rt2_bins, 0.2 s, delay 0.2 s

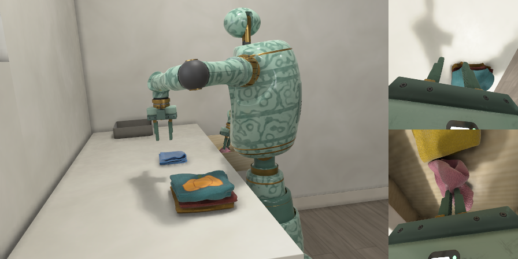R 252 -450 719, 27 15 -95, -88 -36 -31, 8. L 368 316 980, 0 0 -100, -97 -23 0, 41. Base. Camera -66 1510 1282, 25 -94 -22, -97 -24 -6

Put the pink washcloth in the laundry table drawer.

0 125 126 124 128 131 128 245 128 128 128 128 128 128 160 128 128 128
